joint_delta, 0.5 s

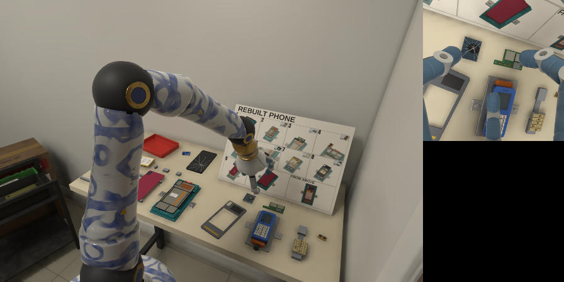R joints -6 14 -36 116 22 26 67, 513 -214 942, 43 -19 -88, -38 -93 2, 69, tips 0 -48 147, 35 20 146, -35 20 146. Torso joints 448. Base. Camera -183 -260 1479, 83 24 -51, 29 -96 2

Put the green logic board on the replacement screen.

R626659515309549662457515t500497500i509505501m491505501 B500500500
